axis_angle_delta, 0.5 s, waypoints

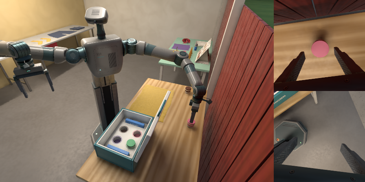R 330 -481 456, 0 0 -100, 0 -100 0, 128. L 664 480 101, 0 0 -100, 64 -77 0, 86. Base. Camera 1242 -291 974, -73 36 -58, 45 89 -1

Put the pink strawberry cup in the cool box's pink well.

right position: 0.0 0.0 0.0; rotation: -0.23 -0.97 -0.03 0.1
left position: 0.5 -0.1 -4.4; rotation: 0.03 0.12 -0.99 0.5; gripper: 7.6
base: 0.0 0.0 0.0
